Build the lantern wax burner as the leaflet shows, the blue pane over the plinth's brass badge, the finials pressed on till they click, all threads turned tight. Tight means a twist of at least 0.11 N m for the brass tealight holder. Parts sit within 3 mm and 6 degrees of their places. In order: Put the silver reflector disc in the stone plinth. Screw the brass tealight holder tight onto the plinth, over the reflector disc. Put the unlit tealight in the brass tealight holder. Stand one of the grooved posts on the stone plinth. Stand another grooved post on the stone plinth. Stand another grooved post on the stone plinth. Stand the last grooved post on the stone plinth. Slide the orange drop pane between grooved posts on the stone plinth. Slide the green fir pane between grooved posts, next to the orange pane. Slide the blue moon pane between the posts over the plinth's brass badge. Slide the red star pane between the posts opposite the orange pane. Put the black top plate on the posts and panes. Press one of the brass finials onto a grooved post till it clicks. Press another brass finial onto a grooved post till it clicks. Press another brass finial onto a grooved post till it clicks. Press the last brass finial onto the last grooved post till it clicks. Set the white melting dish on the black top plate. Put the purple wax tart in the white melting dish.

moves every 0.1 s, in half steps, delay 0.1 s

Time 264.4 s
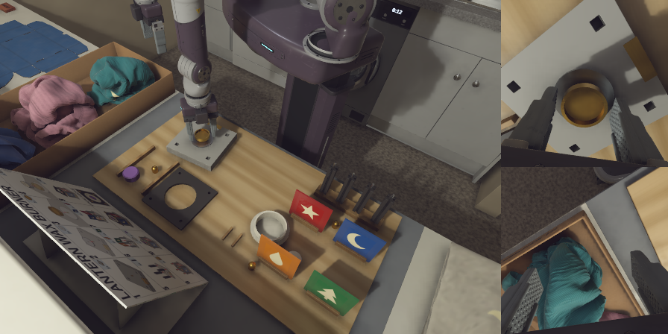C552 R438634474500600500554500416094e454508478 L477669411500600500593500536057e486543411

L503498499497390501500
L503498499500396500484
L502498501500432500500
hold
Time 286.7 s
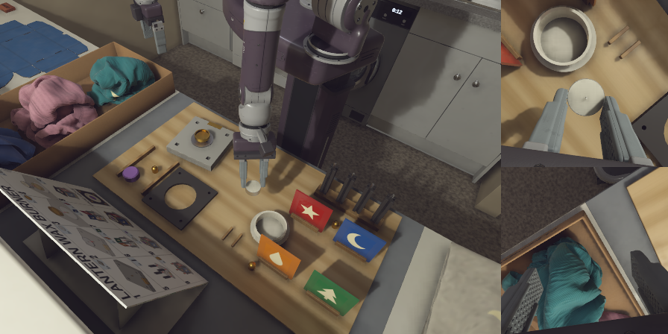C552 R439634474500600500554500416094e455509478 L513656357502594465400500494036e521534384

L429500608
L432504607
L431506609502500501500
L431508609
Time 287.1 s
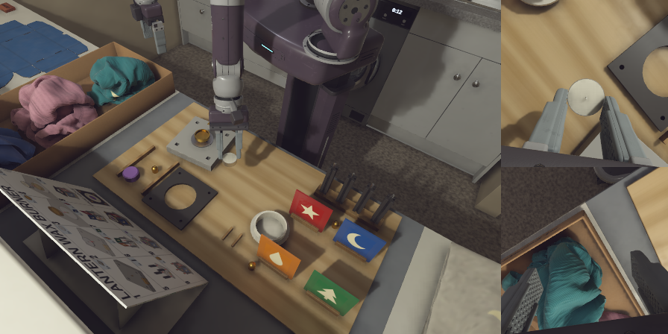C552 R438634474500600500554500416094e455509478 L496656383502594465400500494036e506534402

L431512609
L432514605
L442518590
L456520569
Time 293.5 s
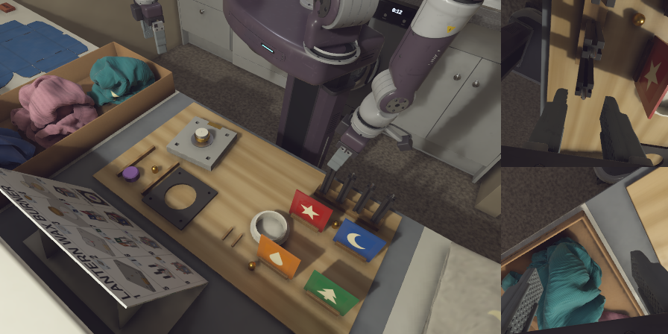C552 R439634474500600500554500416094e455509478 L565643366486598510440500420036e573517361

hold
L499510502
L499524504
L501534504
L501538503
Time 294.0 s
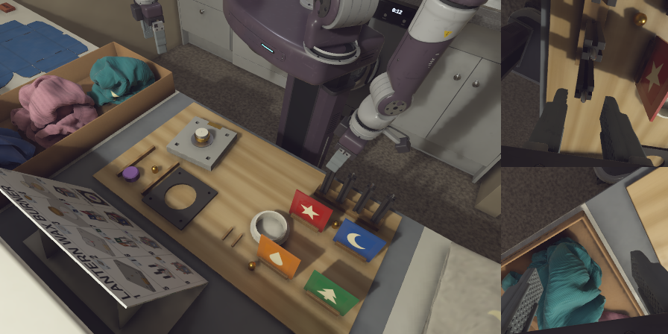C552 R439634474500600500554500416094e455509478 L565646366486598511440500420036e573520361

L500534500
L499526502
L501518503
L502510501
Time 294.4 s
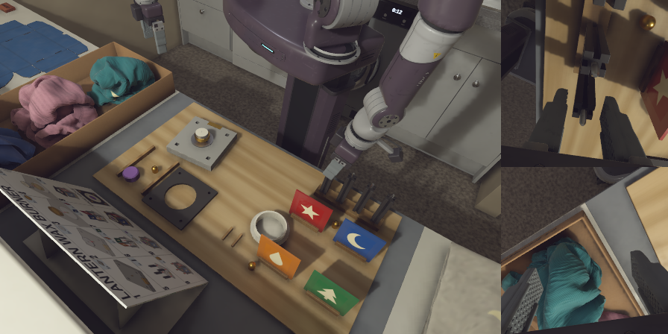C552 R439634474500600500554500416094e455509478 L565653366486598511440500420036e573527361

hold
L500500500500500500475
L500500500
hold
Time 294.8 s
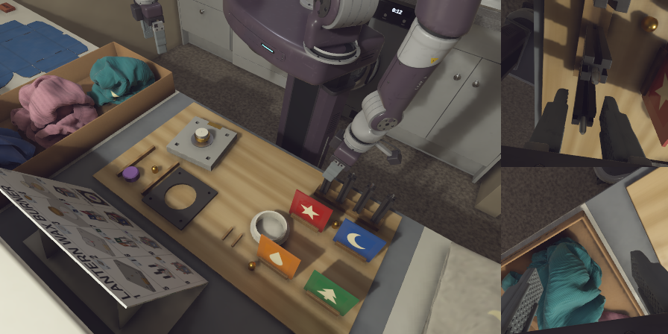C552 R439634474500600500554500416094e455509478 L565655366486598511440500420022e573529361

hold
L501496503
L502476501
L496456501
L473456503
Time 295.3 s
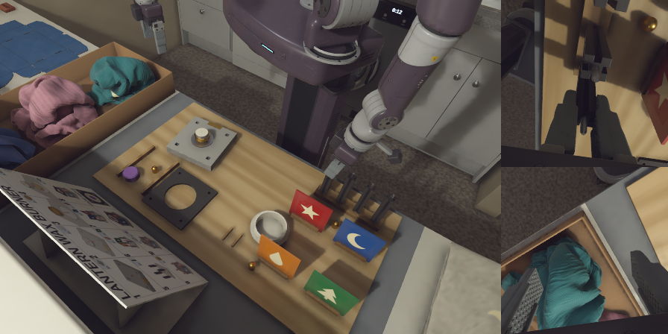C552 R439634474500600500554500416094e455509478 L565653366486598510440500420019e573527361

L446468508
L412476513500500500500
L387482519500500500500
L376486525
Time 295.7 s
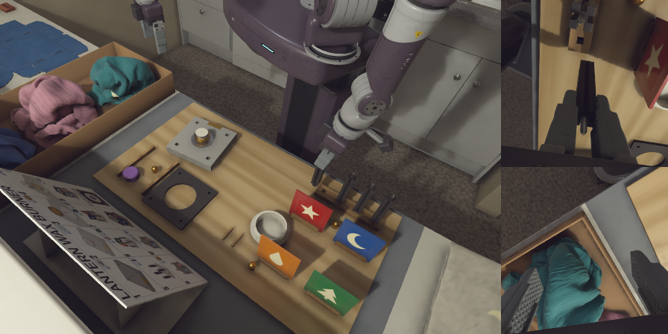C552 R439634474500600500554500416094e455509478 L554645367487599510440500420019e562520363

L376488532499498502500e392492546
L377490534501488503500e400494553
L378492537501472503500e410496555
L385492537501454504500
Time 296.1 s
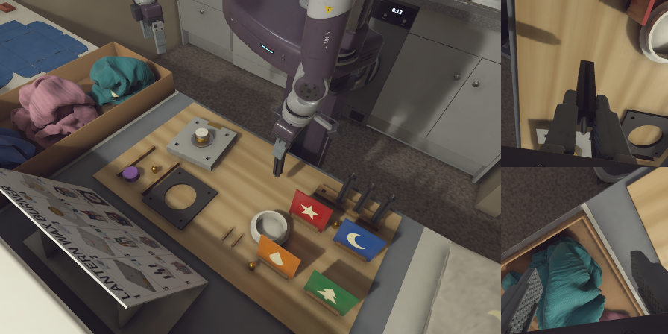C552 R438634474500600500554500416094e455509478 L527643373487599509443501418019e537517373

L396494535499442504500
L409496533499438502500
L416496533501436503500
L421496531501434503500
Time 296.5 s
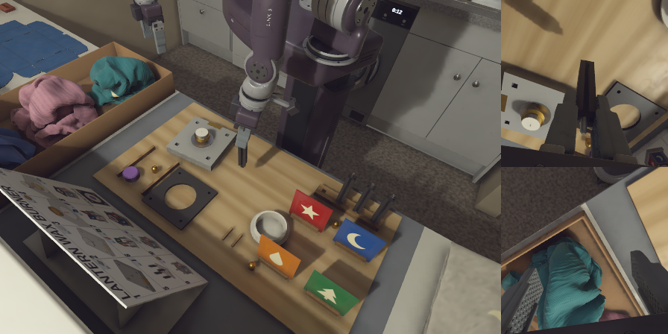C552 R438634474500600500554500416094e455509478 L504642381484599503478499402019e523517386

L425498530499434502500
L429498532499434502500
L430498534501436503500
L431500539501436503500
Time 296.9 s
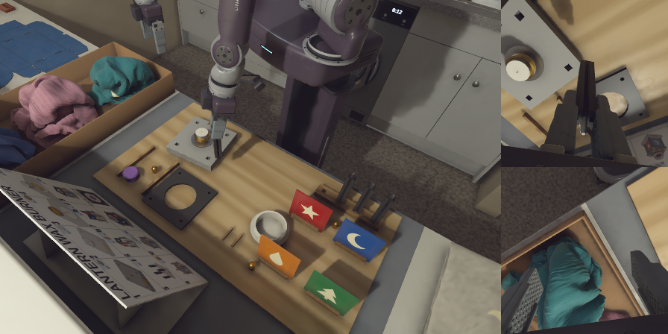C552 R438634474500600500554500416094e455509478 L487642388484599494527499404019e517519397

L427500542499434502500
L423500549499434502500
L422504552501438503500
L429510551501448503500
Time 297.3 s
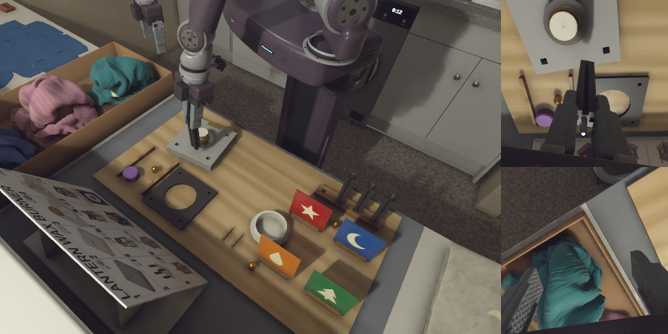C552 R439634474500600500554500416094e455509478 L473642395487598488565499424019e513526406

L441514545501462503500
L464510529501478503500
L487506512499490502500
L497502503
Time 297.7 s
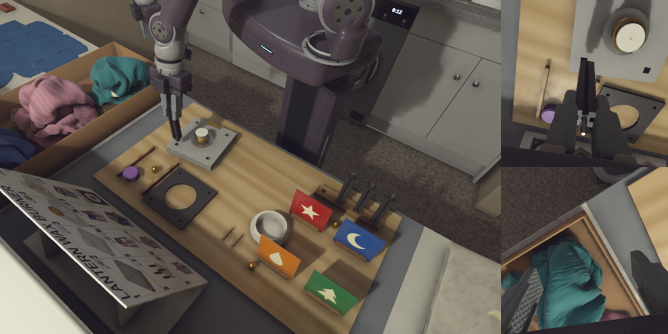C552 R438634474500600500554500416094e455509478 L458645406492598485587499451019e506534412

hold
L503498499
hold
hold
hold
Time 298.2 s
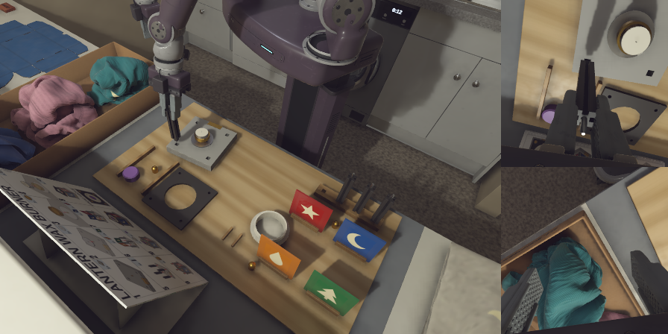C552 R438634474500600500554500416094e455509478 L458645406492598484588500452019e505534413

hold
L505498498
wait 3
L501500498
L501504498
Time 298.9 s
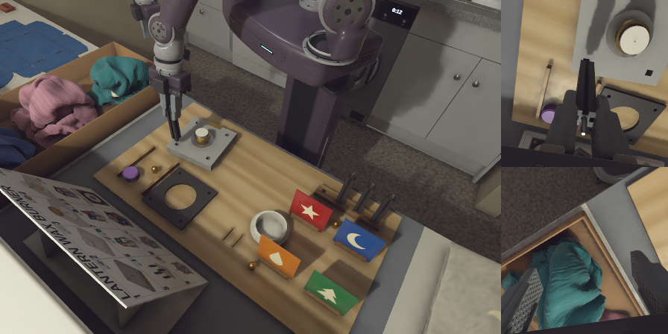C552 R438634474500600500554500416094e455509478 L458645406492598484588500452019e505534413

L501506496
L501508496
L503508499
L503508499
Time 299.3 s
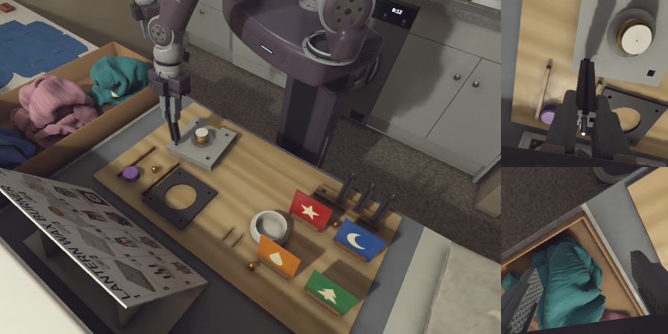C552 R438634474500600500554500416094e455509478 L458647406492598484588500452019e505535412

L503508499
L503508499
L503508499
L502508501
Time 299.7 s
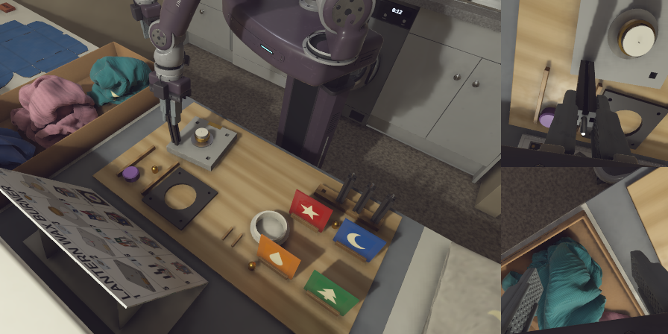C552 R438634474500600500554500416094e455509478 L458649405492598484588500452019e504537412

L504508501
L504506499
L503504499
hold
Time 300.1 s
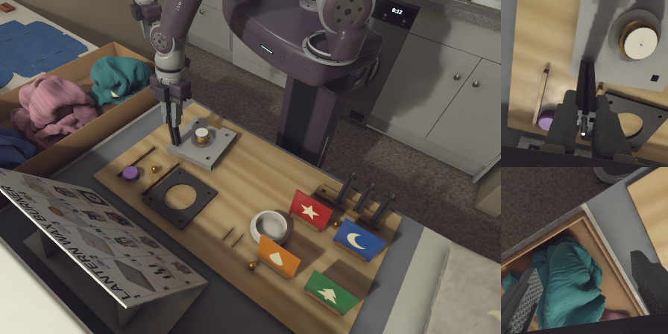C552 R438634474500600500554500416094e455509478 L458651405492598484588500452019e503539412

hold
hold
L503498499500500500515
hold
hold
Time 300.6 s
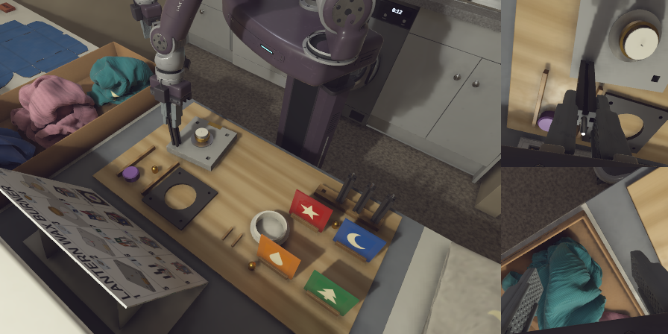C552 R438634474500600500554500416094e455509478 L458652405492598484588500452028e503539412

hold
L502490501
L502474501
L503456499
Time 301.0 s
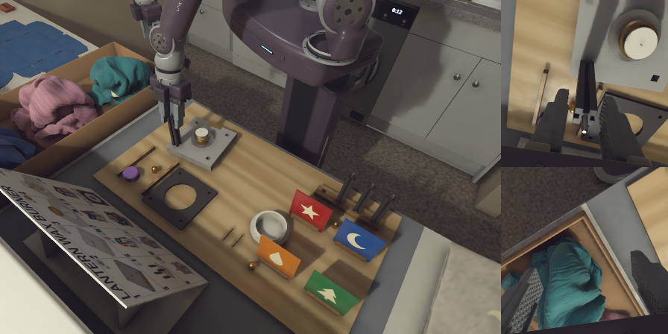C552 R438634474500600500554500416094e455509478 L458652405492598484588500452034e503538412

L503444499
L508444495500504500500
L520454486501512498500
L539466474503524497500
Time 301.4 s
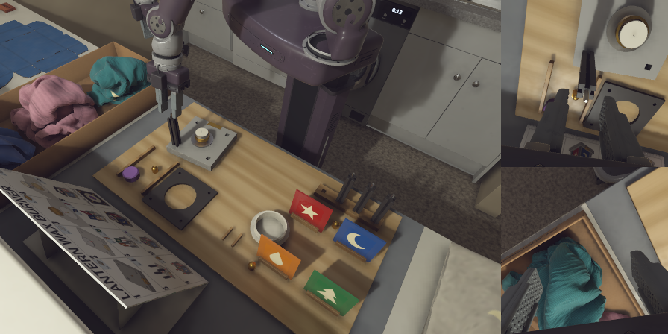C552 R438634474501600500554500416094e455509478 L458641405491598484587500451034e507530412

L560472458503536497500
L576480449503546497500
L587486448504556495500
L588492451505562493500
